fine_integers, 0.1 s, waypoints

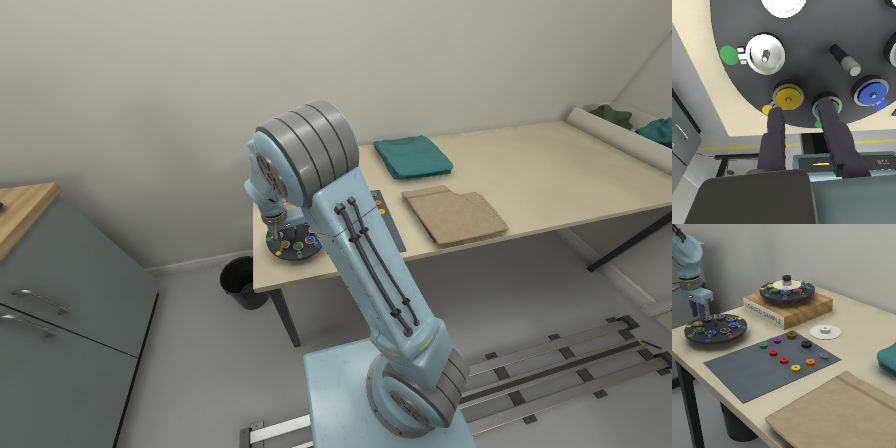R 493 229 79, 1 -1 -100, 17 -99 1, 28. Camera 17 167 639, 65 -15 -74, -23 -97 0
49327,22863,7946,31172,2644,194,2836

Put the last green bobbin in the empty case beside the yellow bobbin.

53345,15370,10895,31178,2627,178,2836
